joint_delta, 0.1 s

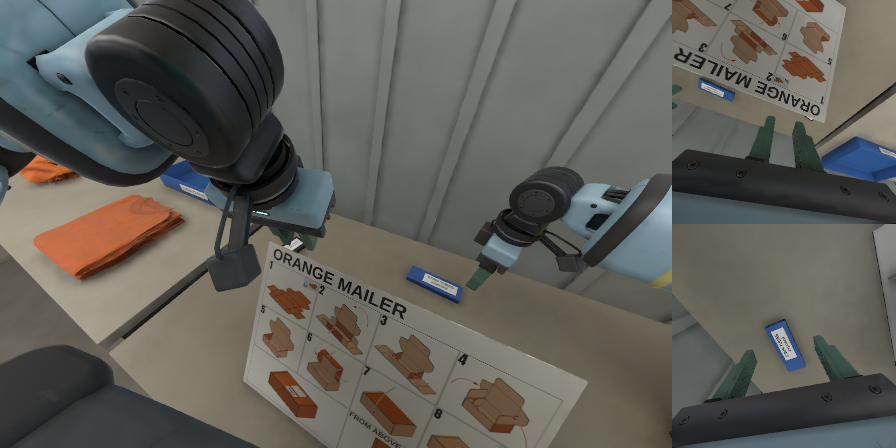R joints 120 36 -94 88 90 -83 -9, 580 -191 142, 8 3 -100, -88 47 -6, 76. L joints 143 40 -82 131 98 -96 91, 398 136 321, 38 0 -93, 1 100 0, 24. Torso joints 399. Base. Camera 198 24 533, 73 22 -64, 28 -96 0

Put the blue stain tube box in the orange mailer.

R467384492321505489337500 L499501500501500501500500 B500500500
